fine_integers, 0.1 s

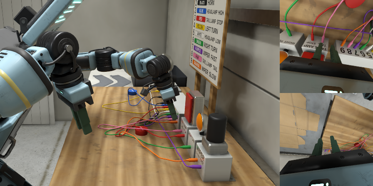R 369 -395 221, 23 14 -96, -49 87 1, 26. L 677 -9 97, 33 -2 -94, 2 100 -1, 26. Base. Camera 448 -1074 519, 8 95 -30, 100 -8 3
36914,-39453,22072,-7348,27830,1092,2620,67722,-869,9747,319,28004,-184,2610,0,0,0

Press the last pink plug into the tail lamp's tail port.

36910,-39429,22151,-7347,27824,1085,2620,65472,1950,14122,756,28079,-251,2611,-12,4,0
